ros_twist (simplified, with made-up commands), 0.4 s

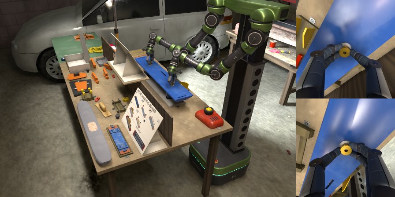R 438 -639 139, 0 0 -100, -82 -58 0, 16, tips 0 -18 145, 12 17 147, -12 15 146. L 442 -205 139, 0 0 -100, 83 56 0, 15, tips 0 16 144, 12 -15 146, -12 -17 146. Base. Camera 1340 1359 1154, -34 -77 -54, -91 41 -1

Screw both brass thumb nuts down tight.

right_twist: {linear: {x: -0.001, y: -0.001, z: 0.000}, angular: {x: 0.01, y: 0.00, z: -0.40}}
right_gripper: {position: 0.001}
right_thumb: {thumb_x: 0.000, thumb_y: 0.015, thumb_z: -0.010}
right_index: {index_x: 0.000, index_y: -0.011, index_z: -0.005}
right_middle: {middle_x: 0.000, middle_y: -0.012, middle_z: -0.007}
left_twist: {linear: {x: 0.002, y: 0.001, z: 0.000}, angular: {x: -0.02, y: 0.00, z: -0.44}}
left_gripper: {position: 0.001}
left_thumb: {thumb_x: 0.000, thumb_y: 0.000, thumb_z: 0.000}
left_index: {index_x: 0.000, index_y: 0.000, index_z: 0.000}
left_middle: {middle_x: 0.000, middle_y: 0.000, middle_z: 0.000}
cmd_vel: {linear: {x: 0.000, y: 0.000}, angular: {z: 0.000}}
